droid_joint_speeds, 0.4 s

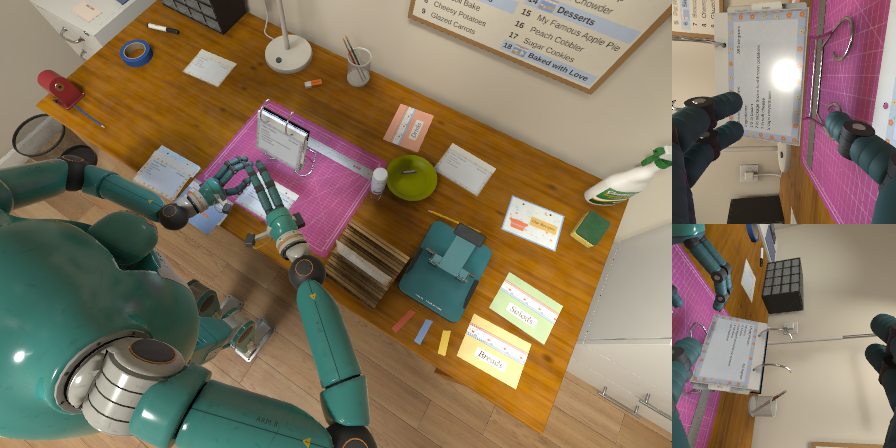R joints 24 80 -34 131 -22 10 98, 396 -126 283, 45 88 -15, 17 8 98, 120, tips 0 -69 145, 12 68 147, -12 68 146. L joints 36 33 -73 112 -46 -67 92, 464 28 109, 96 -25 -15, -16 0 -99, 59, tips 0 39 146, 12 -37 147, -12 -37 147. Torso joints 484. Base. Camera 218 -458 948, 28 20 -94, 55 -83 -1

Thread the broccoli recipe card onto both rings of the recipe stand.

[0.00, 0.00, 0.00, 0.00, 0.00, 0.00, 0.00, 0.05, 0.000, 0.000, 0.000, 0.000, 0.000, 0.000, 0.000, 0.000, 0.000, 0.39, 0.01, 0.25, 0.18, 1.67, -0.24, -0.47, 0.14, 0.000, 0.037, 0.001, 0.000, -0.035, 0.001, 0.000, -0.035, 0.001, 0.001, 0.000, 0.000, 0.000]
